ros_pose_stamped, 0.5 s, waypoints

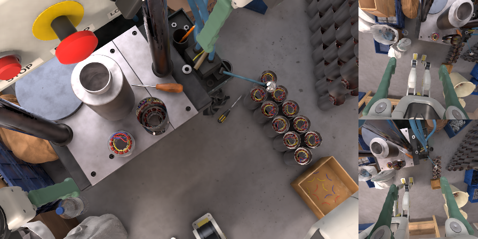R 484 -353 548, 2 1 -100, 2 -100 -1, 124. L 423 96 481, 0 0 -100, 0 -100 0, 124. Camera 334 -129 1060, 14 -10 -99, -57 -82 0
right_pose: {position: {x: 0.4845, y: -0.3533, z: 0.5481}, orientation: {x: -1.000, y: -0.010, z: -0.011, w: 0.003}}
right_gripper: {position: 0.1240}
left_pose: {position: {x: 0.4233, y: 0.0957, z: 0.4809}, orientation: {x: 1.000, y: 0.000, z: 0.000, w: 0.001}}
left_gripper: {position: 0.1240}

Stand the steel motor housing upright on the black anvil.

right_pose: {position: {x: 0.5205, y: -0.4302, z: 0.4279}, orientation: {x: -0.962, y: -0.167, z: -0.204, w: 0.075}}
left_pose: {position: {x: 0.4233, y: 0.0948, z: 0.4809}, orientation: {x: 1.000, y: 0.000, z: 0.000, w: 0.000}}
